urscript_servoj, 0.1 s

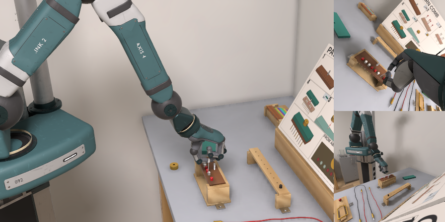R joints -62 36 124 -17 0, 278 450 106, 0 0 -100, 46 89 -1, 0, tips 17 36 106, 19 55 107, 6 44 65. Torso joints 751. Base. Camera 1064 -379 837, -67 59 -44, 68 73 -6
servoj([-1.0894, 0.6348, 2.1580, -0.2919, 0.0011])
rq_move(255)
set_thumb([0.017, 0.036, 0.106])
set_index([0.019, 0.055, 0.107])
set_middle([0.006, 0.044, 0.065])
set_torso([0.751])
set_base([0.000, 0.000, 0.0000])

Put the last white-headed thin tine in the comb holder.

servoj([-1.0853, 0.6489, 2.1454, -0.2953, -0.0026])
set_thumb([0.018, 0.038, 0.105])
set_index([0.019, 0.053, 0.107])
set_middle([0.006, 0.044, 0.066])
